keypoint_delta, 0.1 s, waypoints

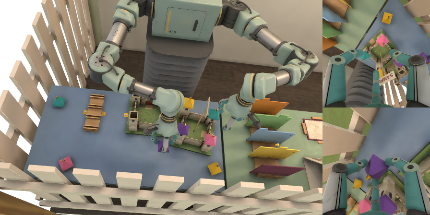R 120 969 360, -1 93 -36, 3 36 93, 49, tips 0 -31 145, 30 14 146, -31 15 146. L 366 841 431, 0 100 0, -43 0 -90, 68, tips 0 42 147, 36 -21 147, -36 -21 147. Base. Camera 1129, 10 87 48, 99 -11 0

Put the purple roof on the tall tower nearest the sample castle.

R489467564500506513498495486t500500500i494499499m505499499 L500500500498500496504500503t500500499i501500500m499500500 B500500500
